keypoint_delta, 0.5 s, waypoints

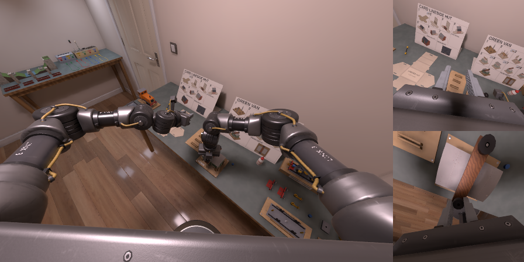R 66 689 370, 0 100 -1, 100 0 -9, 25. L -46 476 519, 40 50 77, 89 -1 -46, 36. Base. Camera 806, 0 76 65, 100 0 0

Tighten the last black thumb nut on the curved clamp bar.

R499500499541499517462499487 L500500500499500500499500500 B499500500
